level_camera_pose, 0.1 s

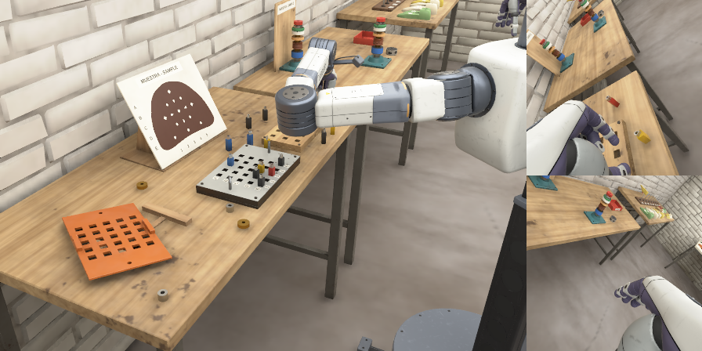R 772 399 1666, 0 100 0, 2 0 100, 96, tips 15 -12 123, 21 106 124, 4 106 125, -13 107 122, -28 104 102. L 203 603 1527, 0 100 0, -23 0 -97, 14, tips 15 -26 125, 15 -67 126, 7 -43 73, -10 -40 66, -22 -40 59. Base. Camera 726, 0 49 87, 100 0 0
R693600666500600500502500600096t500500500i500500500m500500500r500500500l500500500 L551651632500600500477500403014t500500500i500500500m500500500r500500500l500500500 B500500500

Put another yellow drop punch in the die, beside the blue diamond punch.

L556656640500600500480500402013t500499500i500499500
